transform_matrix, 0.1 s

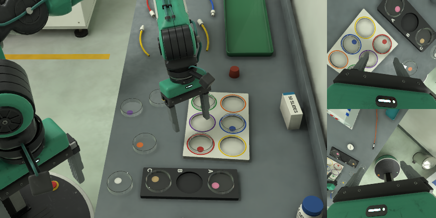R 577 24 1125, 0 0 -100, 0 -100 0, 110. L 449 447 879, 25 -6 -97, -26 -97 0, 74. Camera 999 -64 1685, -55 43 -71, 66 75 -6
right matrix: 1.000 0.000 -0.002 0.577 0.000 -1.000 -0.002 0.024 -0.002 0.002 -1.000 1.125; gripper: 0.110
left matrix: 0.933 -0.255 0.253 0.449 -0.247 -0.967 -0.063 0.447 0.261 -0.004 -0.965 0.879; gripper: 0.074

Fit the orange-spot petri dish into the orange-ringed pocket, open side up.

right matrix: 1.000 0.000 -0.001 0.577 0.000 -1.000 -0.001 0.024 -0.001 0.001 -1.000 1.125
left matrix: 0.933 -0.257 0.250 0.422 -0.248 -0.966 -0.069 0.397 0.260 0.003 -0.966 0.878
